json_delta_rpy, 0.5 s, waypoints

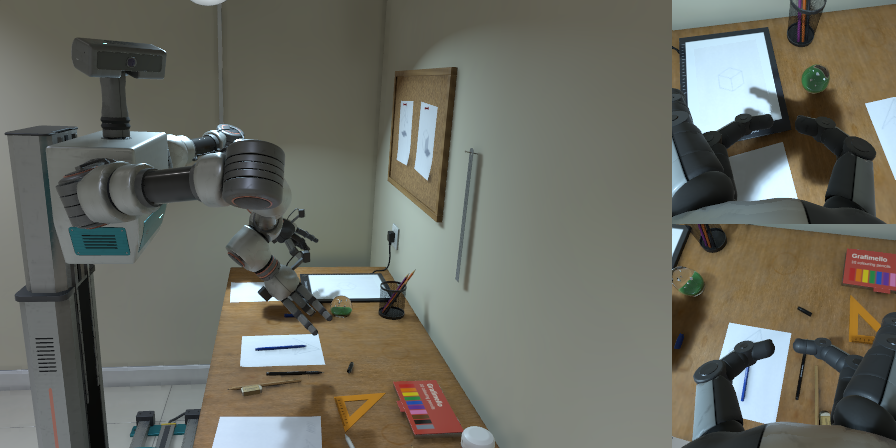R 517 -133 155, 65 18 -74, 26 -96 0, 19, tips 0 -19 129, 23 102 129, 0 17 130, -23 102 129. L 536 268 155, 68 -18 -71, -26 -97 -1, 22, tips 0 21 129, 23 -102 129, 0 -19 131, -23 -102 130. Base. Camera 425 -1299 697, 12 96 -26, 99 -12 4

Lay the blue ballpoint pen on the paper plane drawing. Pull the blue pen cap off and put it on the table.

{"done": true}
